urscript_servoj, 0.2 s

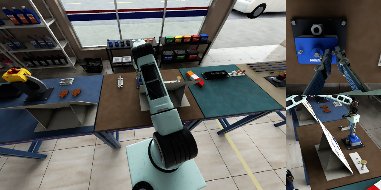R joints -1 66 -14 53 15 63 162, 691 -62 77, -1 0 -100, -10 99 0, 12. Torso joints 417. Camera -9 114 726, 58 -17 -79, -29 -96 0
servoj([-0.0152, 1.1537, -0.2527, 0.9197, 0.2620, 1.1036, 2.8267])
rq_move(233)
set_torso([0.417])

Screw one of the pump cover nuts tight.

servoj([-0.0120, 1.1599, -0.2490, 0.9119, 0.2599, 1.1043, 2.8230])
rq_move(255)
